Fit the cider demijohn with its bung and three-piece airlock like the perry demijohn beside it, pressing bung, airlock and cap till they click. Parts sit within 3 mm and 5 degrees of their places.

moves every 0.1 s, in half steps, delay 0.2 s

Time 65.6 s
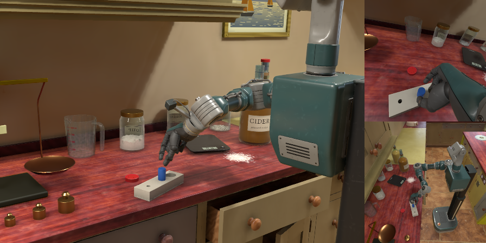C515 R487615564461591487470500595021t515521624i515572625m506543574r490540566l478539560e563571610

R498524499m500500501r500500501
R500518497502500501500t500498501
hold
hold
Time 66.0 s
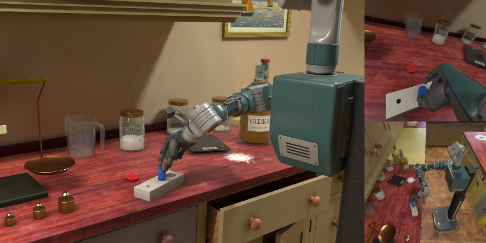C515 R487621565461591487470500595020t515522624i515571625m507544574r490541566l479539560e564573610

hold
Rt500504500i500498500
R500500497t500507500i500496500
hold
Rt500506500i500496500
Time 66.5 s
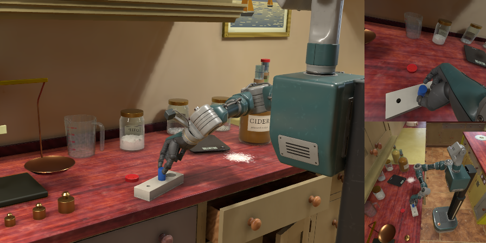C515 R487622565460591488470500595019t515524625i516571625m507543574r490540566l479539560e564574609

Rt500505500i500496500
Rt500505500i500496500
Rt500501499i500499499
Rt500506498i500494498m500500499r500500499l500500499
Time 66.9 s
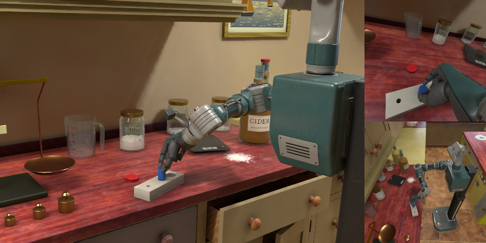C515 R487622565460591488470500595010t515530625i516567626m507543574r490540566l479539560e564574609

Rt501510496i501490497m500500497r500500497l500500497
Rt501513496i502488497
R500498497i502488497m500500497r500500497l501500497
R500488497m500500497r500500497l501500497
